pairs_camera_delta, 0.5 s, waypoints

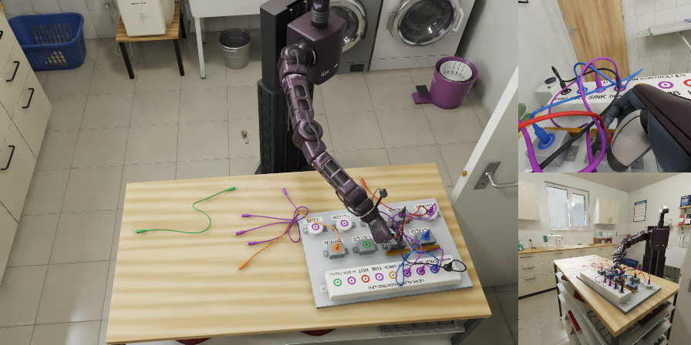R 458 214 1531, 81 36 46, -1 79 -61, 0, tips 16 29 89, 16 41 91, 6 38 52, -9 36 47, -19 35 42. Base. Camera 1427, -3 -61 -79

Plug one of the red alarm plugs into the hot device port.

position x=-7 y=-2 z=-4 rotation rx=+0.4 ry=-0.6 rz=+0.3 grip=+15 thumb thumb_x=-2 thumb_y=-8 thumb_z=+2 index index_x=-2 index_y=+17 index_z=+1 middle middle_x=+0 middle_y=-1 middle_z=+10 ring ring_x=+0 ring_y=-2 ring_z=+7 little little_x=+1 little_y=-2 little_z=+4 | base forward=+0 left=+0 turn_left=+0.0
